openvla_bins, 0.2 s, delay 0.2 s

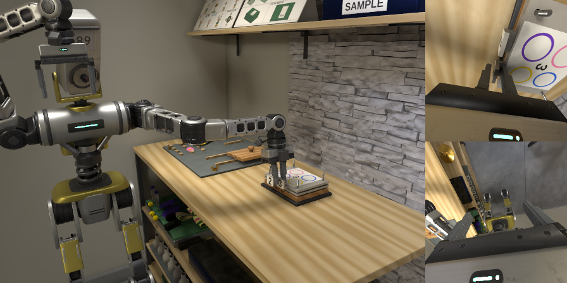R -381 -135 897, 4 96 29, -89 17 -43, 110. L 242 138 1211, 12 98 15, 88 -17 43, 22. Base. Camera 571, -4 -96 -29

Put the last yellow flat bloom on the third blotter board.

128 128 128 128 128 128 255 110 108 163 130 121 129 107 128 128 128
